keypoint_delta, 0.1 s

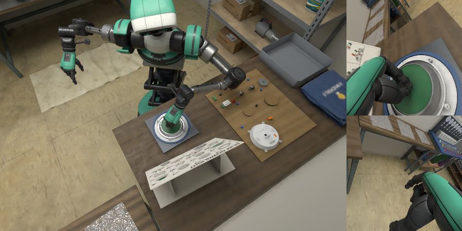R -540 857 752, 0 100 0, -17 0 -99, 55, tips 15 -1 125, 15 94 125, 6 43 74, -10 40 66, -22 39 60. L -41 1016 538, 3 100 -1, 72 -1 70, 0, tips 15 -41 124, 23 -48 125, 6 -54 125, -10 -42 58, -21 -41 52. Base. Camera 1870, -3 87 50, 100 3 0

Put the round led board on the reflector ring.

R500500500500500495501500504t500500500i500500501m500500500r500500500l500500500 L499499499500501501500501501t501495498i500501500m500504498r500500501l500500500 B500500500
